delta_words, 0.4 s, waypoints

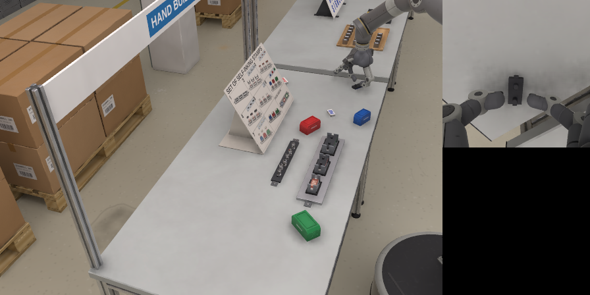R 549 1145 1941, 0 100 0, -46 0 89, 33, tips 0 -29 158, 30 124 158, 0 26 160, -30 125 157. Base. Camera 2028, -4 60 80, 100 7 0

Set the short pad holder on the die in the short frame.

R down 13 away 1 tipaway 0 close 24t500512500i500502499m500489500r500500500 B500500500
